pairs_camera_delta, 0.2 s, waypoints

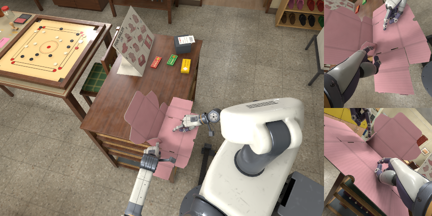R 131 132 1281, -29 51 81, -96 -18 -23, 0, tips 33 78 94, 29 110 121, 5 40 64, -10 38 59, -22 37 55. L -29 278 1138, 8 63 77, 4 77 -63, 0, tips 33 -78 94, 26 -140 101, 5 -40 64, -10 -37 59, -22 -38 54. Base. Camera 1965, -7 -54 -84

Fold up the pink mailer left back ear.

R: position x=+3 y=+6 z=+9 rotation rx=+0.6 ry=+2.4 rz=-1.4 thumb thumb_x=-1 thumb_y=+0 thumb_z=+1 index index_x=-2 index_y=-17 index_z=+5 middle middle_x=+0 middle_y=+0 middle_z=+0 ring ring_x=+0 ring_y=+0 ring_z=+0 little little_x=+0 little_y=+0 little_z=+0 | L: position x=+14 y=-23 z=+35 rotation rx=-2.5 ry=-7.5 rz=-11.5 thumb thumb_x=+0 thumb_y=+0 thumb_z=+1 index index_x=+1 index_y=-6 index_z=-6 middle middle_x=+0 middle_y=-1 middle_z=-1 ring ring_x=+0 ring_y=+0 ring_z=+1 little little_x=+0 little_y=+1 little_z=+1 | base forward=+0 left=+1 turn_left=+0.0
